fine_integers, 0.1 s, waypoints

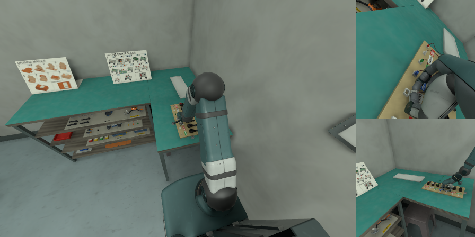R 585 -6 15, 3 0 -100, 100 -4 3, 0, tips 17 36 106, 19 54 108, 7 44 65. Base. Head -14 49. Camera 16 154 746, 64 -16 -75, -25 -97 0
58471,-604,1535,22543,21607,314,0,1730,3567,10618,1926,5387,10816,663,4416,6485,0,0,0,-2513,8551

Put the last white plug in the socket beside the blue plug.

58475,-662,1562,22370,21705,205,0,1772,3871,10512,1978,5077,10624,664,4403,6530,12,0,-5,-2576,8562
